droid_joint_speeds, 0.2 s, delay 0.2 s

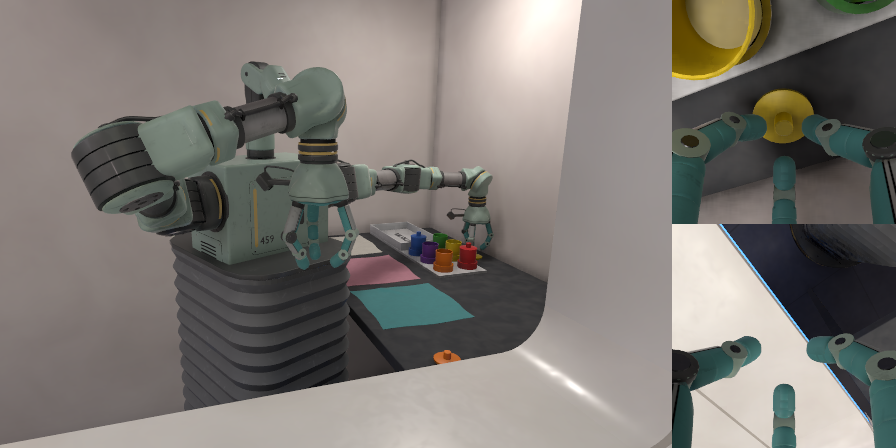R joints 111 34 -77 115 -111 131 129, 382 -131 1169, 0 0 -100, 0 100 0, 39, tips 0 -28 146, 24 14 146, -24 14 146. L joints 103 106 -104 44 -124 100 74, 81 849 926, 0 6 -100, -97 24 1, 31, tips 0 24 146, 20 -12 147, -21 -12 146. Torso joints 382. Base. Camera 919 -583 1396, -72 65 -24, 67 74 1

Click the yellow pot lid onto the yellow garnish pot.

[0.00, 0.00, 0.00, 0.00, 0.00, 0.00, 0.00, 0.72, 0.000, 0.000, 0.000, 0.000, 0.000, 0.000, 0.000, 0.000, 0.000, 0.05, -0.01, -0.10, -0.02, 0.05, -0.05, 0.02, 0.78, 0.000, 0.000, 0.000, 0.000, 0.000, 0.000, 0.000, 0.000, 0.000, 0.000, 0.000, 0.000, 0.00]
